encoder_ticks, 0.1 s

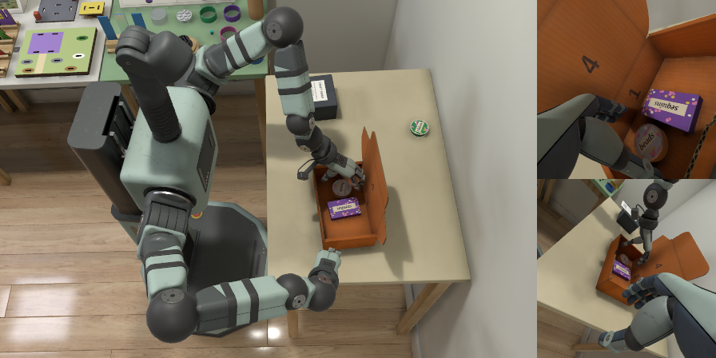R joints 155 50 18 111 21 -44 -100, 436 -236 961, 1 1 -100, 18 98 1, 55, tips 13 6 105, 17 73 105, 4 74 106, -10 74 102. L joints 134 6 39 122 36 19 7, 471 59 863, 1 -1 -100, -99 14 -1, 81, tips 12 11 103, 18 -87 105, 3 -89 105, -11 -90 102. Torso joints 656. Base. Camera 422 -620 2155, -11 46 -88, 99 12 -5
3815,2615,2251,3313,2284,1550,909,55,13,6,105,17,73,105,4,74,106,-10,74,102,3573,2113,2491,3440,2463,2268,2133,81,12,11,103,18,-87,105,3,-89,105,-11,-90,102,656,0,0,2048

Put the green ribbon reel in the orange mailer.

3814,2615,2252,3313,2284,1551,910,55,13,5,104,17,73,105,4,74,106,-10,74,102,3661,2171,2516,3466,2481,2188,2108,80,12,11,104,18,-89,105,3,-90,105,-11,-90,102,656,0,0,2048
